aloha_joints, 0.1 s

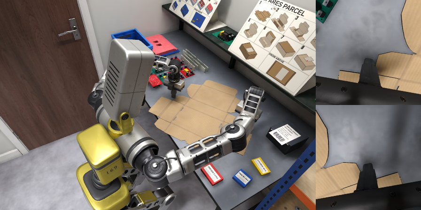R joints 101 20 -110 45 -71 86 -167, 605 -208 12, 1 0 -100, 17 -99 0, 0. L joints 106 41 -104 98 -79 84 -105, 462 177 12, 0 0 -100, 34 -94 0, 0. Torso joints 231. Base. Camera -149 -515 876, 41 57 -71, 80 -60 -3
[1.842, 0.709, -1.820, 1.704, -1.378, 1.473, -1.839, 0.00, 1.763, 0.346, -1.913, 0.794, -1.247, 1.499, -2.907, 0.00, 0.231, 0.000, 0.000, 0.000]

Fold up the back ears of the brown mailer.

[1.837, 0.707, -1.823, 1.701, -1.380, 1.470, -1.840, 0.00, 1.759, 0.345, -1.914, 0.792, -1.247, 1.497, -2.908, 0.01, 0.230, 0.000, 0.000, 0.000]
